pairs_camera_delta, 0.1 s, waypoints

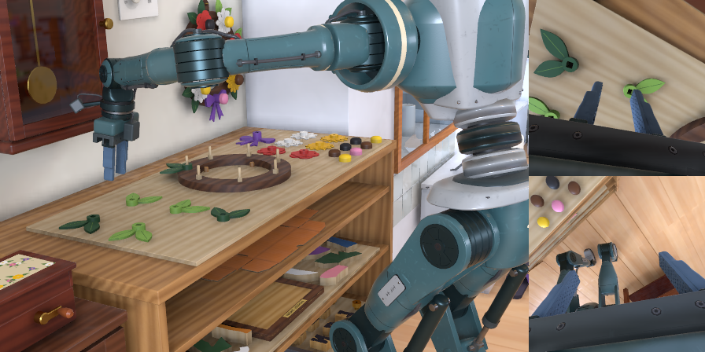R 423 -317 1804, 4 96 28, 82 -19 54, 110. L -314 -10 1493, -10 94 33, 30 -28 91, 40. Base. Camera 492, -4 -96 -28

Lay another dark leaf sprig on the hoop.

L: position x=-24 y=+27 z=-43 rotation rx=-0.2 ry=-0.3 rz=+0.1 | base forward=+0 left=+0 turn_left=+0.0
